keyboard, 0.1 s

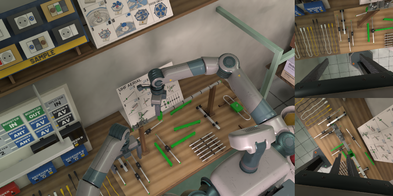R -26 1298 985, -1 100 -1, 14 1 99, 22. L -181 1298 684, 0 100 0, 85 0 53, 128. Base. Camera 1666, -5 77 64, 100 6 0

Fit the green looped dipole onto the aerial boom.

R> d21 f5 w10 e2
